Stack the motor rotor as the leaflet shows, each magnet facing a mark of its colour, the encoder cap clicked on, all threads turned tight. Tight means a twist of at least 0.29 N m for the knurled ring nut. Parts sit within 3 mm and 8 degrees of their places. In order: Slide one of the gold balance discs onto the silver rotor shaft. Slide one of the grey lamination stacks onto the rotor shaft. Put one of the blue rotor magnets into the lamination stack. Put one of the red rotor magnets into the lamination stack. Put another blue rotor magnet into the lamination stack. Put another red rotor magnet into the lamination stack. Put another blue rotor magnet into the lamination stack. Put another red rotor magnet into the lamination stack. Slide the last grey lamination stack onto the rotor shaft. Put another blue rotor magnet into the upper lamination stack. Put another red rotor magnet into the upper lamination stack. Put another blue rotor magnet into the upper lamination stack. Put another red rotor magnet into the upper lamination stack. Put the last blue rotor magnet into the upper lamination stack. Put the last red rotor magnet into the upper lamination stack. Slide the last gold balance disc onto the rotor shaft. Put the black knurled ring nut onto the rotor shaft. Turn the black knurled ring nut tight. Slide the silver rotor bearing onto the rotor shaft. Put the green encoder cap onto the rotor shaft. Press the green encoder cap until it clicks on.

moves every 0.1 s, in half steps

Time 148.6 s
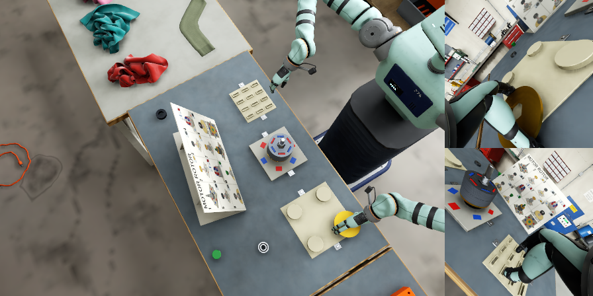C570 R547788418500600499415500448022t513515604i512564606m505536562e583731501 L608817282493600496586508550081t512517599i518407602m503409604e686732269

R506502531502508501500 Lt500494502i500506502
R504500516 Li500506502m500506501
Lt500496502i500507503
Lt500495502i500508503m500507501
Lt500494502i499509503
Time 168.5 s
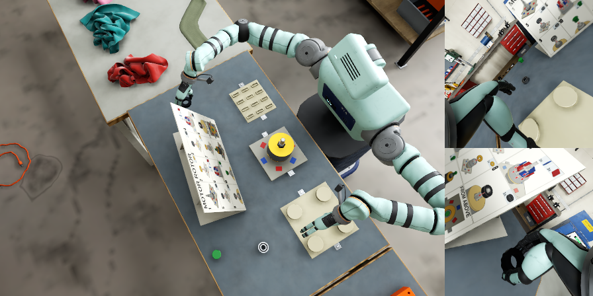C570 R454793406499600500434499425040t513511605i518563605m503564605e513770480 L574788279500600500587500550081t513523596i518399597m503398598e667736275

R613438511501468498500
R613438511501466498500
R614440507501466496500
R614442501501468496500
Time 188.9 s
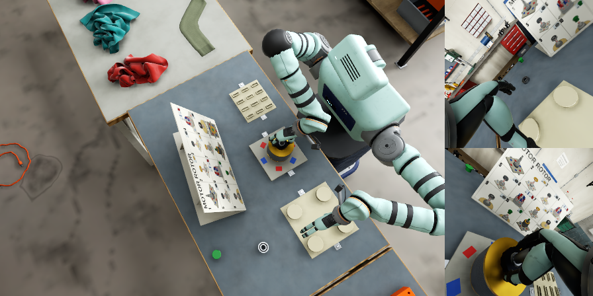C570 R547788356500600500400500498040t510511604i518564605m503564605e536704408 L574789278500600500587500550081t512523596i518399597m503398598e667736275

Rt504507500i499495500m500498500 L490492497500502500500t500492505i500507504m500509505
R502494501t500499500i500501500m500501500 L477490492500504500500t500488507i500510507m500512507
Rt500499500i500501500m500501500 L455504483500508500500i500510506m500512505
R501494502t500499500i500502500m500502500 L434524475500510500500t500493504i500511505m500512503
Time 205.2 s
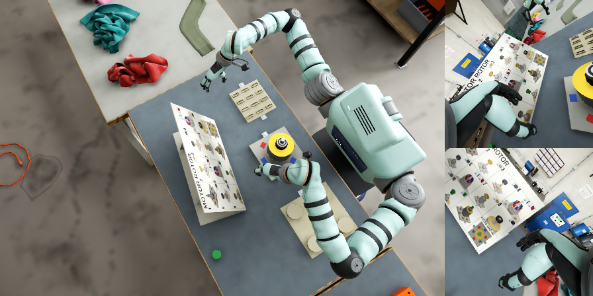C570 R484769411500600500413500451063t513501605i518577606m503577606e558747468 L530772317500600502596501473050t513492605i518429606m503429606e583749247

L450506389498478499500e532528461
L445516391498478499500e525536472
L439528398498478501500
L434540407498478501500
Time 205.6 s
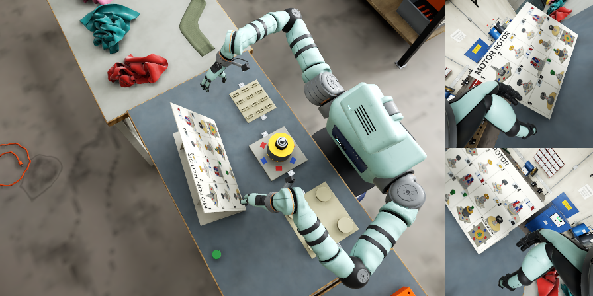C570 R484769411500600500413500451063t513501605i518577606m503577606e558747468 L517777294500600501599500489050t513492605i518429606m503429606e589756240

L431550412498476501500
L429552418499476502500
L429554420499478502500
L429556420498480501500
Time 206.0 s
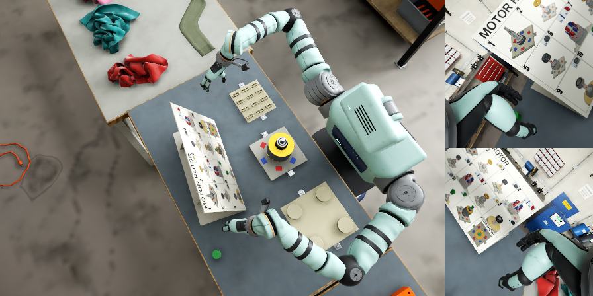C570 R484769411500600500413500451063t513501605i518577606m503577606e558747468 L501789275501600501600499506050t513492605i518429606m503429606e588764241

L429556420498478501500
L432552425498478501500
L438550433498482501500
L452546447497486503500
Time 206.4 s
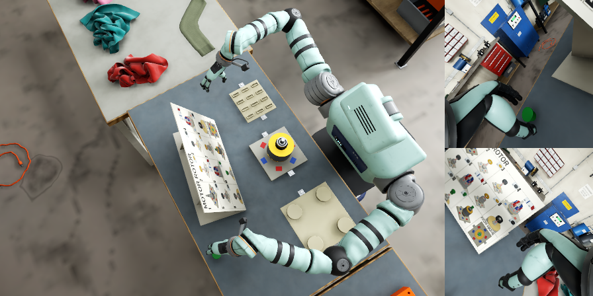C570 R483769411500600500413500451063t513501605i518577606m503577606e558747468 L487801258501600501598499521050t513492605i518429606m503429606e582768248

L466540464499488504500
L481534480
L493526494
L500514500498500501500
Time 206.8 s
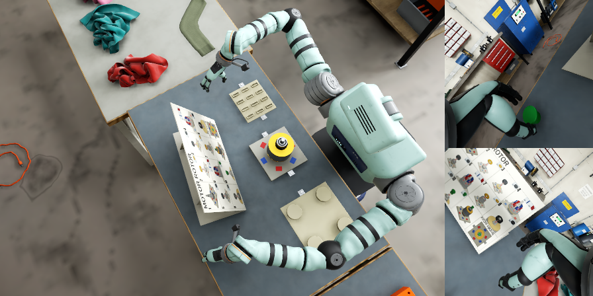C570 R484769411500600500413500451063t513501605i518577606m503577606e558747468 L483809254500600500597500525050t513492605i518429606m503429606e579771253

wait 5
L504496501
hold
L504496501
hold
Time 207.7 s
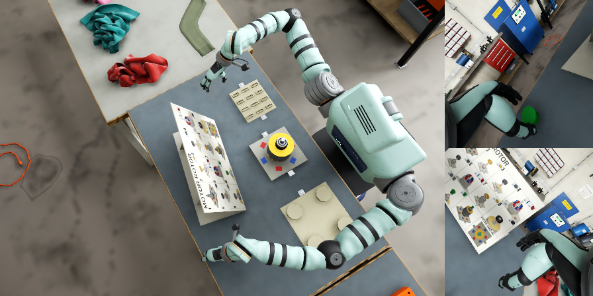C570 R484769411500600500413500451063t513501605i518577606m503577606e558747468 L482809254500600500597500525050t513492605i518429606m503429606e579771253

hold
L506504502
L506512502
L504514499
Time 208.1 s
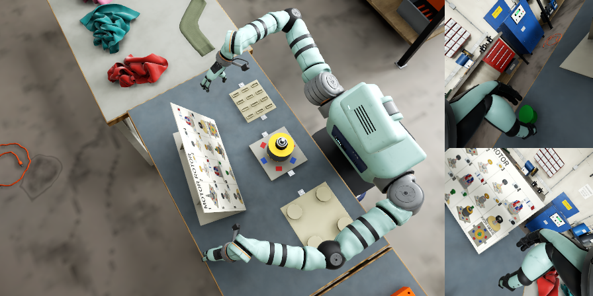C570 R484769411500600500413500451063t513501605i518577606m503577606e558747468 L483811254500600500597500525050t513492605i518429606m503429606e579772253

L504510499t500498500i500502500m500503500
L504504501t500495500i500504500m500505500
Li500504500m500505500
Lt500496500i500505500m500506500
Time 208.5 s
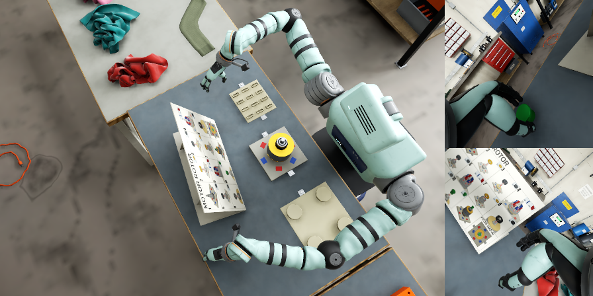C570 R484769411500600500413500451063t513501605i518577606m503577606e558747468 L483812255500600500597500525042t513488605i518433606m503434606e579773253

Lt500496500i500505500m500506500
Lt500496500i500506500m500506500
Lt500496500i500506500m500506500
Lt500496500i500506500m500506500
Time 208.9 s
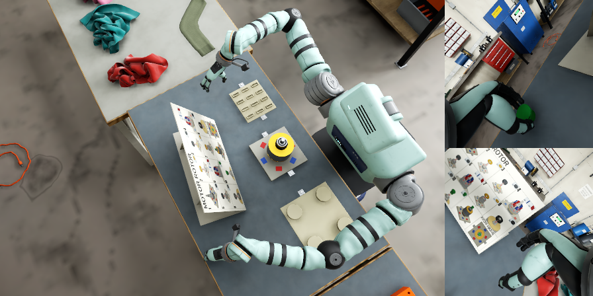C570 R484769411500600500413500451063t513501605i518577606m503577606e558747468 L483812255500600500597500525031t513484605i518440606m503441606e579773253

Lt500495500i500506500m500506500
Lt500500499i500506500m500500499
Lt500497500i500502500m500503499
L504498499t500491498i500504498m500504498
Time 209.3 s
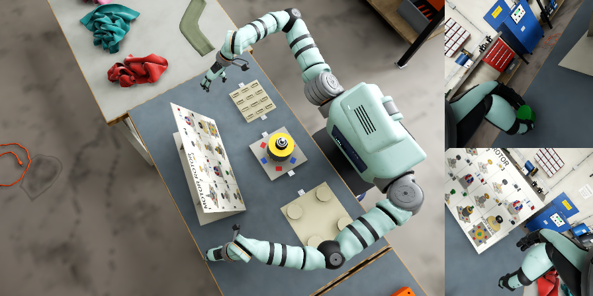C570 R484769411500600500413500451063t513501605i518577606m503577606e558747468 L483812255500600500597500525029t513485605i518444606m503443606e579773253

Lt501485497i500506497m500506498
Lt501483496i499508497
L504494501m501506498
L506480502
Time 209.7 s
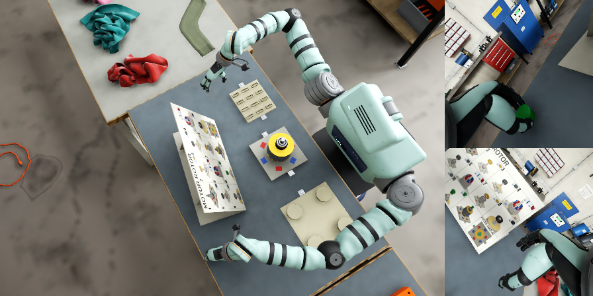C570 R484769411500600500413500451063t513501605i518577606m503577606e558747468 L483812255500600500597500525027t513483604i517444605m503443605e580773253

L510462507
L526448526500506500500
L545440546500514500500
L561434563502518501500
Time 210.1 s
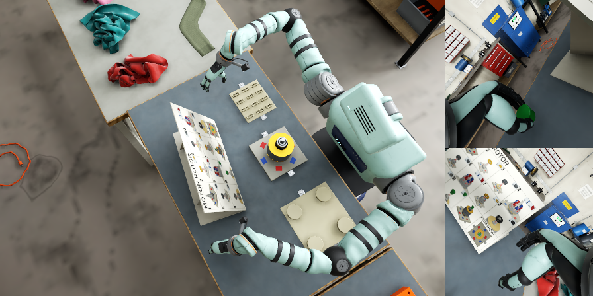C570 R484769411500600500413500451063t513501605i518577606m503577606e558747468 L489801262499600499598501518027t513483604i517444605m503443605e583771248

L571428574502520501500
L576428579501522498500
L576428579501522498500e516462480
L574428579501522498500
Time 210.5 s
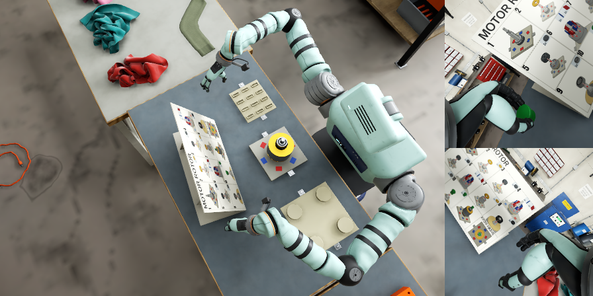C570 R484769411500600500413500451063t513501605i518577606m503577606e558747468 L505786279499600499600501502027t513483604i517444605m503443605e588765241

L576430579501522498500
L575432583502522499500
L573434587502522499500
L569446594501524498500
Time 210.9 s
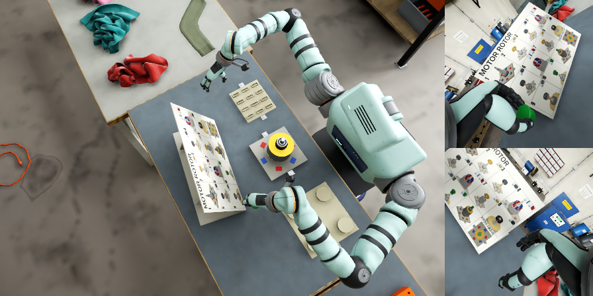C570 R484769411500600500413500451063t513501605i518577606m503577606e558747468 L521772298498600500599501486027t513483604i517444605m503443605e589755240

L567460602501524498500
L561476610501522498500
L557486616502522499500
L555492617502524499500e458484555
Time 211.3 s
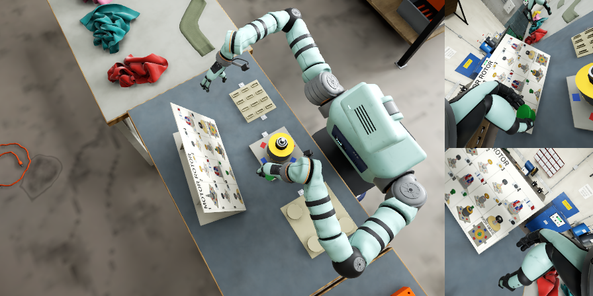C570 R484769411500600500413500451063t513501605i518577606m503577606e558747468 L533768322499600500595501469027t513483604i517444605m503443605e584746247

L553496616501522498500e456484562
L553498614501522498500e458482567
L551496608502520499500e462488568
L543496591502518501500
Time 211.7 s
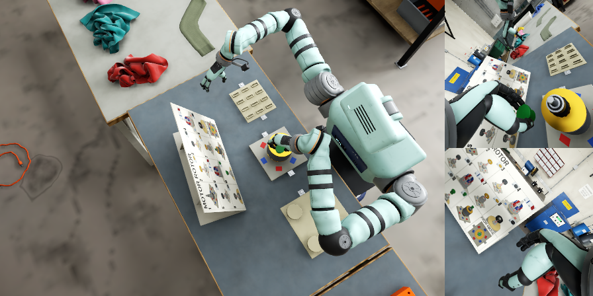C570 R484769411500600500413500451063t513501605i518577606m503577606e558747468 L543768347500600500589500455027t513483604i517444605m503443605e575742262

L535498574502514501500
L524506548502510501500
L514514523
L506510508
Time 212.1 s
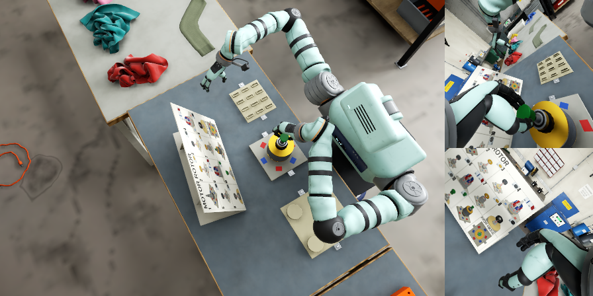C570 R484769411500600500413500451063t513501605i518577606m503577606e558747468 L547770356499600500586500450027t513483604i517444605m503443605e571741271

L504502501
hold
hold
L502500501498502501500
L502504501493502502500t500485497i500508498
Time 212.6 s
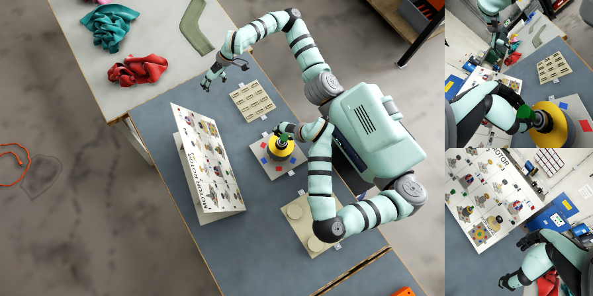C570 R484769411500600500413500451063t513501605i518577606m503577606e558747468 L547770356499600499586500449027t513483604i517444605m503443605e571741271

L502504501
L504504501
L504508501
L502510499
